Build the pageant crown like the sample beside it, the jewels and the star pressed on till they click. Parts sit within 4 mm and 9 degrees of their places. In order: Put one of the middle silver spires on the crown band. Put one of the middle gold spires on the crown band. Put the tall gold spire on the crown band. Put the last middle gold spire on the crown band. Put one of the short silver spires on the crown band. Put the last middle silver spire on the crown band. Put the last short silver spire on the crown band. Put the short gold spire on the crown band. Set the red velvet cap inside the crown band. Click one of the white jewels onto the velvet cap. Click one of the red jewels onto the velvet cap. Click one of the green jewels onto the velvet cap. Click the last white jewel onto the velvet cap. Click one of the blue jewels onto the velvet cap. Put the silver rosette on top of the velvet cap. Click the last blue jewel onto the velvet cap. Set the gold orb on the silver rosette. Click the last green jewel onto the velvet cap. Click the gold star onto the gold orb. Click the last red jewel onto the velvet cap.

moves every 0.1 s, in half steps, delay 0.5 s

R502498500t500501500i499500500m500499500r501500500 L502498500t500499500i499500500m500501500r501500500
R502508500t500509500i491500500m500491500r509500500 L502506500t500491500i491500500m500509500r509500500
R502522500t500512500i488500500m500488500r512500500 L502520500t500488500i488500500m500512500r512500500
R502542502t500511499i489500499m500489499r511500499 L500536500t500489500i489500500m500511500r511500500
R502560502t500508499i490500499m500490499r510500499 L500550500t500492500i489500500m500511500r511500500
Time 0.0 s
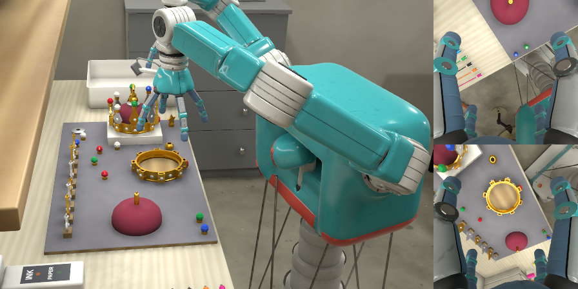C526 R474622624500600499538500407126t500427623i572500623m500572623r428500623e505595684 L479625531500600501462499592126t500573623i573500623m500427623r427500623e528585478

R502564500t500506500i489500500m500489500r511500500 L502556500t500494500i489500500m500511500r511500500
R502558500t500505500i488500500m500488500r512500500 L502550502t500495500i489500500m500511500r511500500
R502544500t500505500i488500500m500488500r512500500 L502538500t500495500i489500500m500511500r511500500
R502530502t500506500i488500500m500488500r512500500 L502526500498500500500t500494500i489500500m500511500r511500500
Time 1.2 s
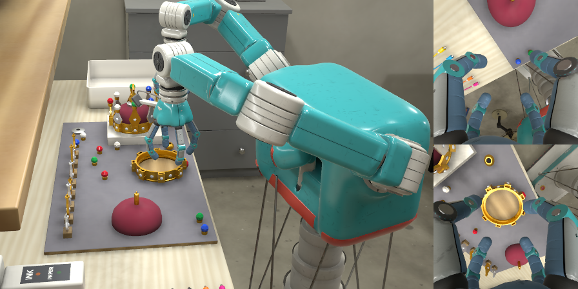C526 R474643624500600500538500407064t500456623i534500623m500534623r466500623e507602687 L479643531500600500462500592065t500544624i535500624m500465624r465500624e524592475

Rt500504500i499500500m500499500r501500500 Lt500496500i499500500m500501500r501500500
R502496500t500508498i491500497m500491497r509500497 Lt500493498i492500497m500508497r509500497
Rt500515495i483500492m500483492r517500492 Lt500484495i482500491m500518491r519500491
Rt500500501i505500501m500505501r495500501 Lt500500501i501500501m500499501r499500501
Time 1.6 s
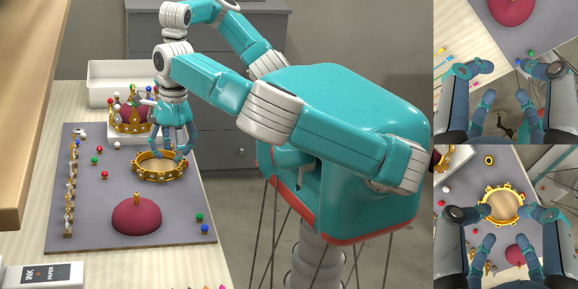C526 R474643624500600500538500407046t500469623i528500623m500528623r472500623e507602687 L479643531500600500462500592046t500531623i528500623m500472623r472500623e524592475

Li511500504m500489504r489500504 B500500499
B497500494
Ri506500502m500506502r494500502 B493500484
Li503500501m500497501 B489500473
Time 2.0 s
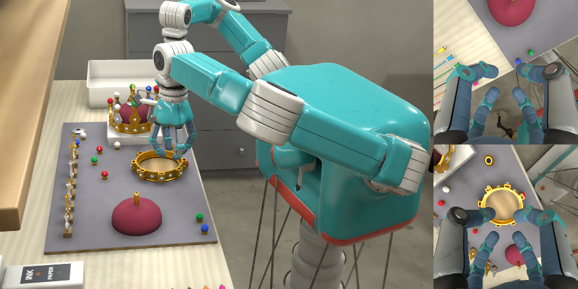C526 R474643624500600500538500407031t500476622i520500621m500520621r480500621e507602687 L479643531500600500462500592030t500525621i519500621m500481621r481500621e524592475

R506496504500500500500 L506496504 B485499462
L502496504 B481499452
R502498502 B478498442
B474497432
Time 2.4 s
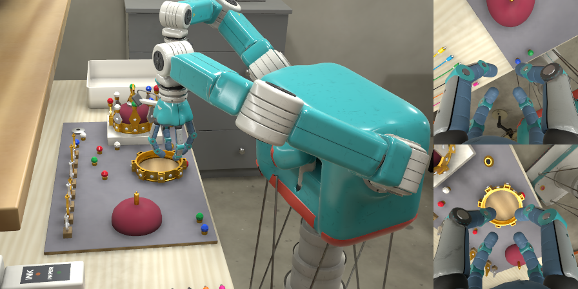C526 R475643625500600500537500407037t500474623i525500623m500525623r475500623e508602688 L480643531500600500462500593036t500526623i524500623m500476623r476500623e525592475

R502498500 L500498500 B471496420
R504496502 L502498502 B470496408
B468495398
B467494393
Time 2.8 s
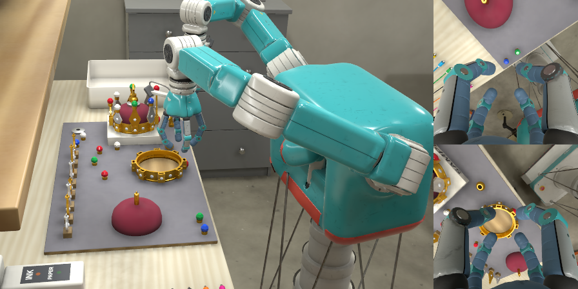C526 R490642637500600500527500404039t500474623i526500623m500526623r474500623e526602695 L485642544500600500472500596039t500526623i526500623m500474623r474500623e523592482

B467492394
R500498500 L500498500 B467490393
L500498500500502500500 B468489395
L500498500 B470487397
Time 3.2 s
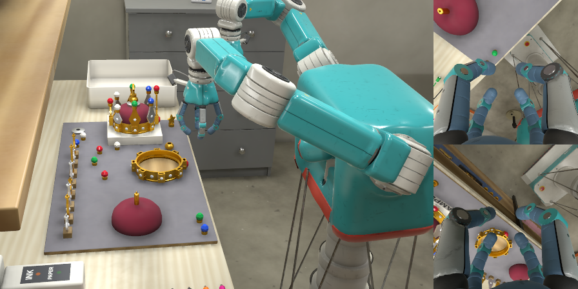C526 R521643656500600500507500400039t500474623i526500623m500526623r474500623e572602705 L497643565500600500492500600039t500526623i526500623m500474623r474500623e523592498

B473485404
B476484409
B480483416
B484481426
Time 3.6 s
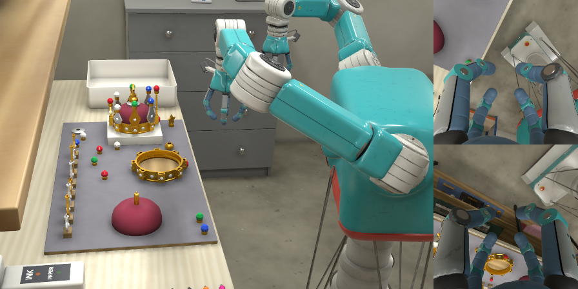C526 R553643668500600500487500401039t500474623i526500623m500526623r474500623e607602707 L511643584500600500512500599039t500526623i526500623m500474623r474500623e523592511

R496500500 L496500500 B488481433
B492479443
R498498500 B496478459
R496498500 B501477472
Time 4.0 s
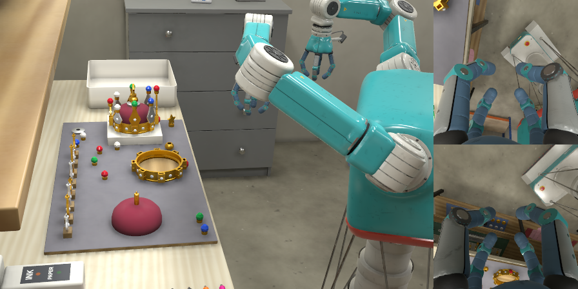C526 R589642674500600500467500406039t500474623i526500623m500526623r474500623e655602699 L531642600500600500533500594039t500526623i526500623m500474623r474500623e527592529

L498498500500498500500 B511476482
B523476489
L496500502 B536476495
B547477491
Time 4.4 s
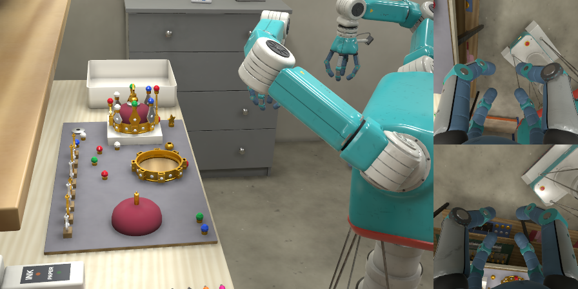C526 R606642675500600500456500410039t500474623i526500623m500526623r474500623e675602692 L539642609500600500544500590039t500526623i526500623m500474623r474500623e527592538

B555477483
B560477478
B564477477
B563477478
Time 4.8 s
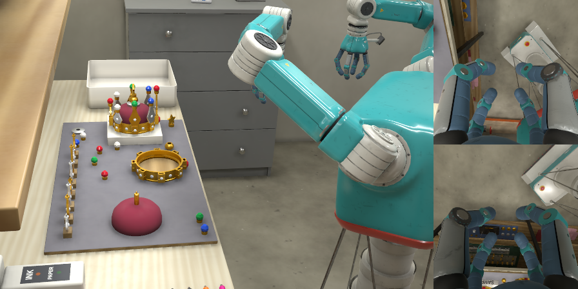C526 R610643679500600500448500414039t500474623i526500623m500526623r474500623e681602691 L539642620500600500551500586039t500526623i526500623m500474623r474500623e522592548

B560476481
B553476487
B543475494
B532475502
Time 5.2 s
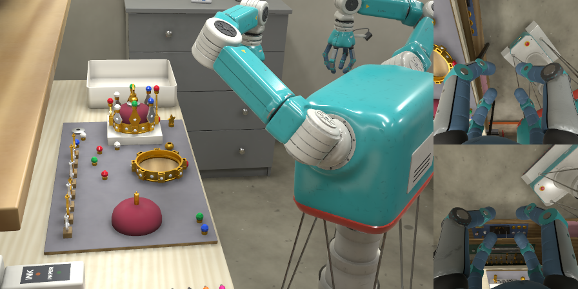C526 R603643693500600500439500421039t500474623i526500623m500526623r474500623e675602696 L525642642500600500560500580039t500526623i526500623m500474623r474500623e502592571

R502496496 B518474511
B507473520
L502494494 B503473529
B503474528
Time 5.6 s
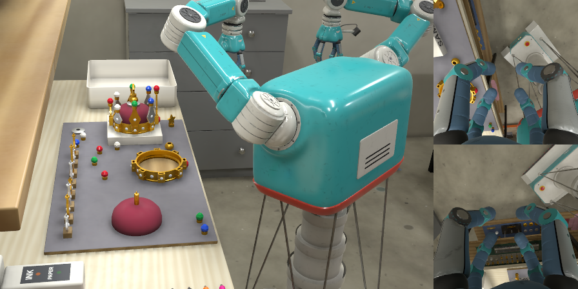C526 R597643709500600500429500429039t500474623i526500623m500526623r474500623e668602703 L512643668500600500570500571039t500526623i526500623m500474623r474500623e479592604

B505475536
B507476549
R498496498 B509477561
L498500500 B511479573
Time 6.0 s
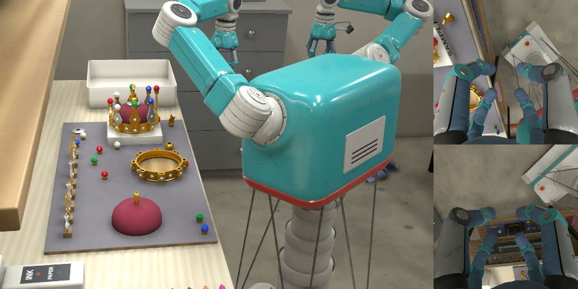C526 R592642712500600500430500428039t500474623i526500623m500526623r474500623e664602706 L509642670500600500569500572039t500526623i526500623m500474623r474500623e476592607

L498500500 B512480585
R498498500 L498498498 B513482594
R498498498500498500500 B515485595
L498498500 B517487600
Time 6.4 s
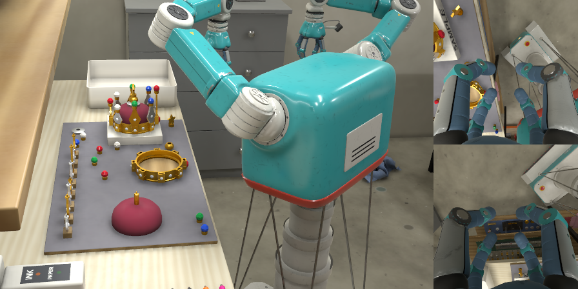C526 R583642715500600500435500424039t500474623i526500623m500526623r474500623e655602714 L502642667500600500564500577039t500526623i526500623m500474623r474500623e473592603

R500498500 B518490604
B519492607
B519495603
B519498596
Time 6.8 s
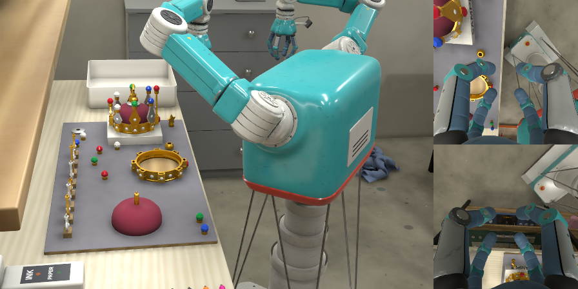C526 R557642718500600500450500414039t500474623i526500623m500526623r474500623e631601729 L487642657500600500550500587039t500526623i526500623m500474623r474500623e470592590

B520501589
B520504583
B519506575
B517508562
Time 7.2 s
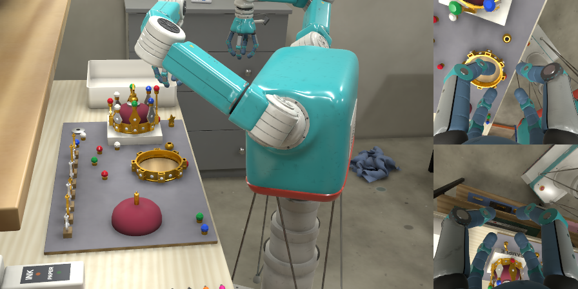C526 R522642716500600500473500404039t500474623i526500623m500526623r474500623e592601744 L469642639500600500527500596039t500526623i526500623m500474623r474500623e469592570

R502498500 B515511548
R502498500 B512513534
L502498502 B510515522
R504498502 B507516513
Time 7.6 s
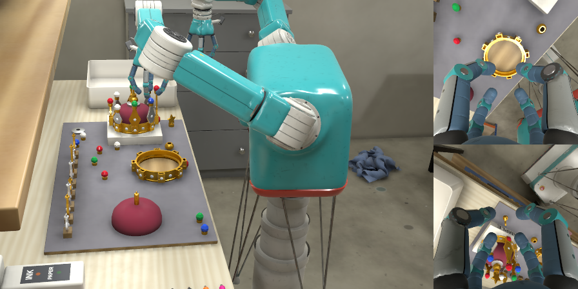C526 R488643704500600500499500400039t500474623i526500623m500526623r474500623e548601750 L456642616500600500501500600039t500526623i526500623m500474623r474500623e474592550

R506496502500502500500 L504496504 B504517506
R506496502 B502518502
L504496500
hold
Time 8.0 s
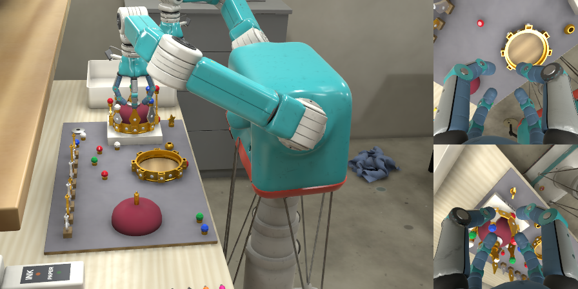C526 R464643691500600500517500401039t500474623i526500623m500526623r474500623e510601746 L449643599500600500483500599039t500526623i526500623m500474623r474500623e480592534

hold
hold
R489492487 L495514492 B500500500
R474490470 L486534481
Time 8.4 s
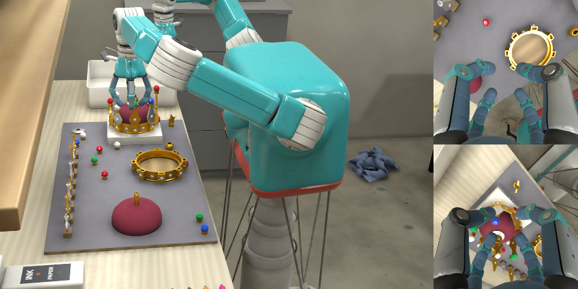C526 R462642690500600500518500402039t500474623i526500623m500526623r474500623e507602745 L448642598500600500482500598039t500526623i526500623m500474623r474500623e480592534

R454496448 L467546457
R441506433 L453548440
R436516427 L444550429500502500500
R434522424 L442550427
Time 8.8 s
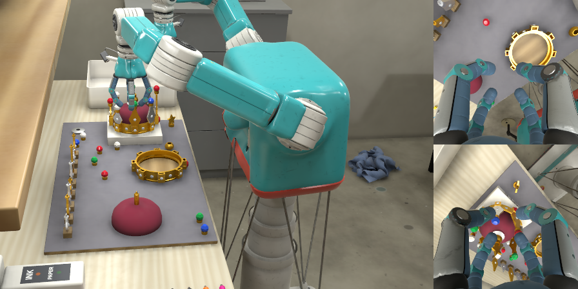C526 R462642690500600500517500402039t500474623i526500623m500526623r474500623e507602745 L448643598500600500482500598039t500526623i526500623m500474623r474500623e480592534

R432526424498502500500e426464424 L442550427500502500500
R434530426e430474420 L440548427
R434532426 L440548425
R436534427500500502500 L444544427500502500500
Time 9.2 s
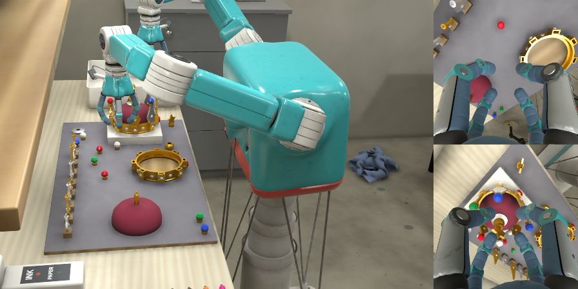C526 R451643678500600500518500402039t500474623i526500623m500526623r474500623e496592737 L439653587500600500482500598039t500526623i526500623m500474623r474500623e478598528

R436534427 L449536436
R436534429 L458528446
R436534429 L471522464500500502500
R436536429498502502500 L482516478
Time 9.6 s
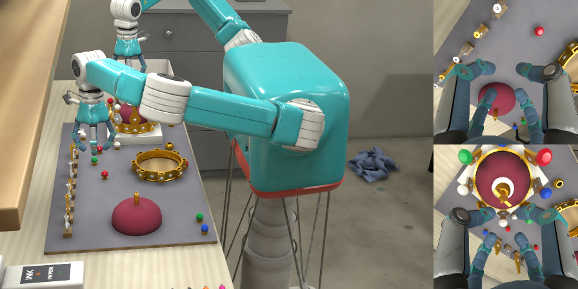C526 R435649661501600500517500401039t500474623i526500623m500526623r474500623e479584720 L426665571500600500483500599039t500526623i526500623m500474623r474500623e477607520

R438540427 L493508491
R441542431 L500500498
R450542444
R461542457
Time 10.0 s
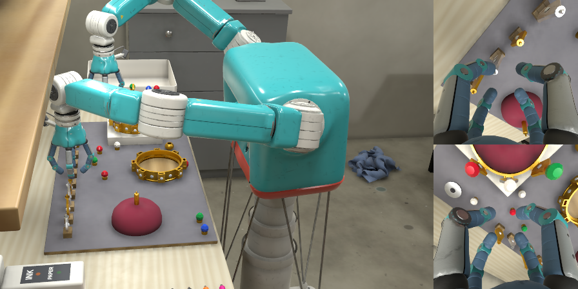C526 R420657645500600500517500401039t500474623i526500623m500526623r474500623e465586702 L415673557501600500484500599039t500526623i526500623m500474623r474500623e475614518

R478536476
R491526489
R498512498
hold
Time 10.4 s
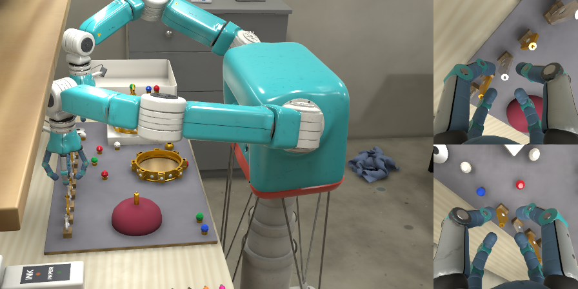C526 R406667629500600500516500401039t500474623i526500623m500526623r474500623e454595683 L413676555500600500484500599039t500526623i526500623m500474623r474500623e475616518

hold
hold
L504506498t500495500i495500500m500505500r505500500
L506516497
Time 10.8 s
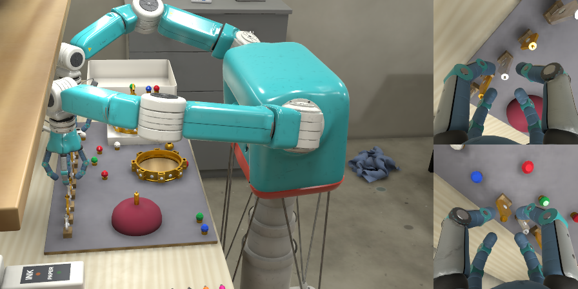C526 R402674625500600500516500401039t500474623i526500623m500526623r474500623e451602675 L413675555500600500484500599039t500526623i526500623m500474623r474500623e475616518

L506526497500498500500t500495500i494500500m500506500r505500500
L504532496t500495500i494500500m500506500r505500500
L502530498t500495500i494500500m500506500r505500500
L502522500t500495500i494500500m500506500r505500500
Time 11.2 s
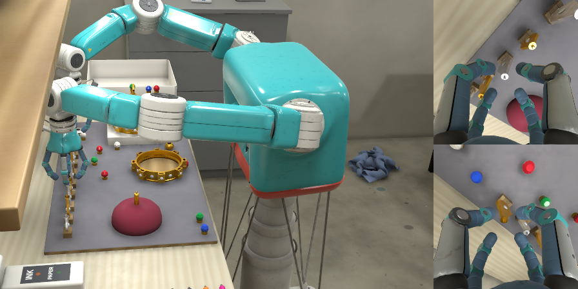C526 R402675625500600500516500401039t500474623i526500623m500526623r474500623e451602675 L413676555500600500484500599038t500526623i526500623m500474623r474500623e475616518

L502510500t500495500i494500500m500506500r505500500
L502502500t500495500i494500500m500504500r505500500
Lt500501500i494500500m500501499r505500500
Li494500500r506500500
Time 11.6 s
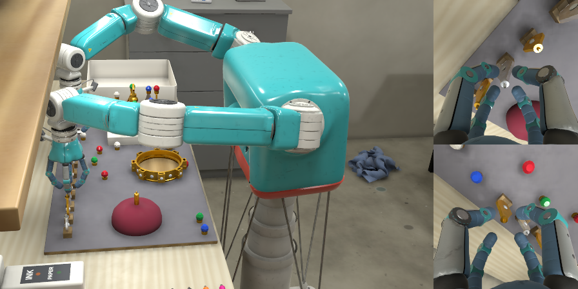C526 R402675625500600500516500401039t500474623i526500623m500526623r474500623e451602675 L414683554500600500483500599023t500518623i518500624m500482624r481500623e475620517

Li493500500r506500500
Li493500499r506500499
Li494500499r506500500
Lt500499499i497500498r503500499
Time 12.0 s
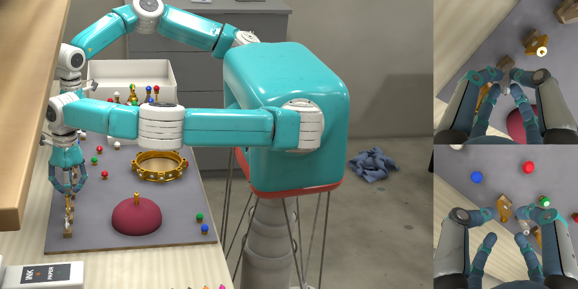C526 R402674625500600500516500401039t500474623i526500623m500526623r474500623e451602675 L414684554500600500483500599018t500515624i513500624m500483625r486500623e475621516

Lt500494498i491500495m500508497r507500496
Lt500490495i485500490m500514493r513500491
Lt500488495i481500488m500518491r517500489
L502494500t500493497i486500492m500512494r512500493
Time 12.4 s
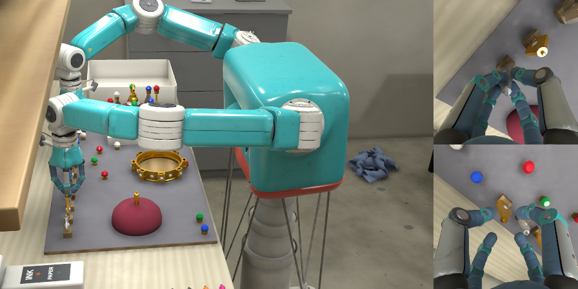C526 R402675625500600500516500401039t500474623i526500623m500526623r474500623e451602675 L414685554500600500483500599020t500517623i507500625m500484623r491500624e475621517

L502480500
L504462502
L517454511500502500500
L536456523500508500500
L557464535500516500500
L574474548500524500500e511468483
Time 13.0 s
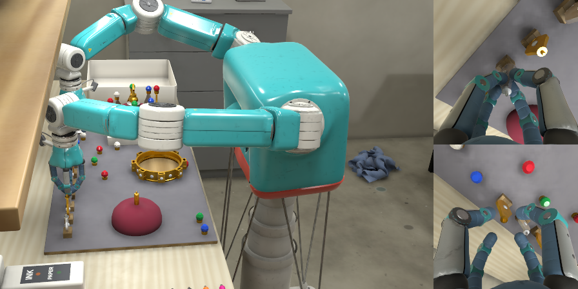C526 R402675625500600500516500401039t500474623i526500623m500526623r474500623e451602675 L414683554500600500483500599017t500516623i506500624m500485623r493500623e475620516

L582482553500528500500
L584488553500530500500
L586490555500532500500
L586492555500532498500
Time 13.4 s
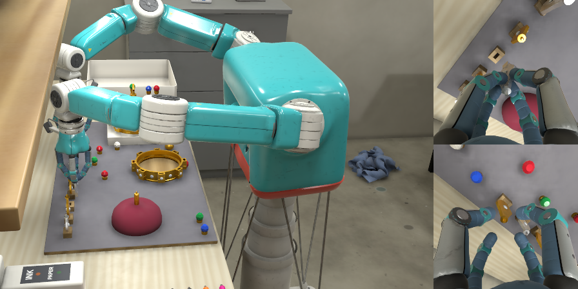C526 R402675625500600500516500401039t500474623i526500623m500526623r474500623e451602675 L420676558500600500487500599017t500516623i506500624m500485623r493500623e476616515

L586494555500534498500
L584494553500534500500
L584496553500532500500
L584498555500532498500e493486534
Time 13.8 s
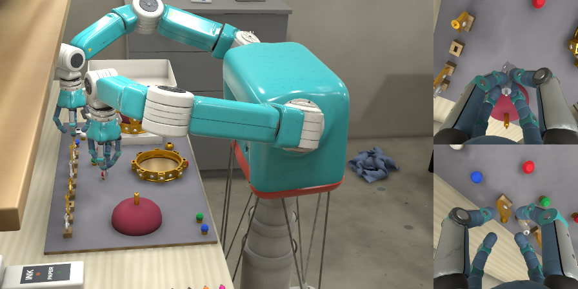C526 R402675625500600500516500401039t500474623i526500623m500526623r474500623e451602675 L439673571499600500512500599017t500516623i506500624m500485623r493500623e479609511

L582500555500530498500e493486538
L578502551500526500500e491496537
L569504544500522500500e491500537
L555504537500516500500
